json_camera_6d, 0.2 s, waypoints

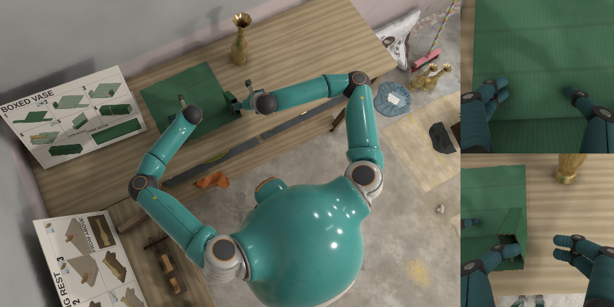R 56 -208 1360, -27 -19 94, 89 -43 16, 45, tips 0 -32 130, 12 30 130, -12 30 131. L -184 -154 1413, -23 -10 97, 92 -34 18, 92, tips 0 55 145, 12 -54 147, -12 -55 146. Base. Camera 1325, 3 -30 -95
{"right": {"position": [0.056, -0.208, 1.360], "rotation": [-0.379, -0.879, -0.289, 0.886, -0.435, 0.162], "gripper": 0.045, "thumb": [0.000, -0.032, 0.130], "index": [0.012, 0.030, 0.130], "middle": [-0.012, 0.030, 0.131]}, "left": {"position": [-0.184, -0.154, 1.413], "rotation": [-0.315, -0.934, -0.167, 0.921, -0.343, 0.183], "gripper": 0.092, "thumb": [0.000, 0.055, 0.145], "index": [0.012, -0.054, 0.147], "middle": [-0.012, -0.055, 0.146]}, "base": [0.000, 0.000, 0.000]}

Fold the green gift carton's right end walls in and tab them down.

{"right": {"position": [0.071, -0.182, 1.354], "rotation": [-0.381, -0.880, -0.284, 0.886, -0.435, 0.158], "gripper": 0.046, "thumb": [0.000, -0.032, 0.131], "index": [0.012, 0.030, 0.130], "middle": [-0.012, 0.030, 0.130]}, "left": {"position": [-0.186, -0.146, 1.429], "rotation": [-0.312, -0.938, -0.149, 0.922, -0.337, 0.193], "gripper": 0.092, "thumb": [0.000, 0.056, 0.146], "index": [0.012, -0.053, 0.146], "middle": [-0.012, -0.052, 0.148]}, "base": [0.000, 0.000, 0.000]}
